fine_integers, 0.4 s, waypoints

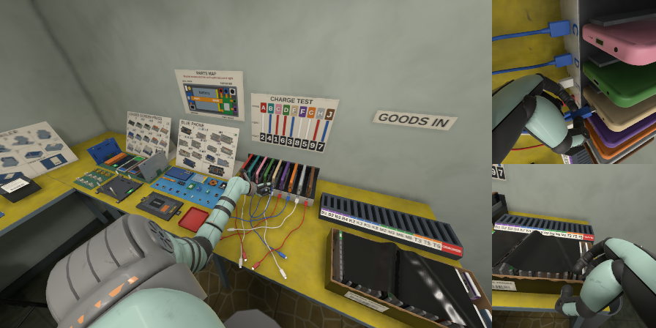R 381 -285 1014, 2 57 -82, 100 -3 0, 14, tips 14 21 91, 14 58 92, 6 37 62. L 565 362 887, 87 -49 8, -9 0 100, 3, tips 15 -28 90, 16 -48 92, 6 -38 53. Base. Head 43 35. Camera 84 60 1462, 56 56 -61, 69 -73 -4
38065,-28486,101450,-19096,-18479,-5977,1351,1435,2122,9088,1412,5772,9166,558,3693,6218,56502,36178,88735,13642,7520,8770,253,1505,-2783,9030,1647,-4835,9173,556,-3758,5253,0,0,0,7577,6176

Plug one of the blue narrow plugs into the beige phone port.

38091,-28488,101419,-19092,-18476,-5982,1355,1425,2130,9087,1409,5839,9168,559,3694,6229,56747,36054,88466,13650,7519,8775,0,1684,-3585,8624,1726,-4024,8674,557,-3760,5245,-6,-2,3,7574,6177
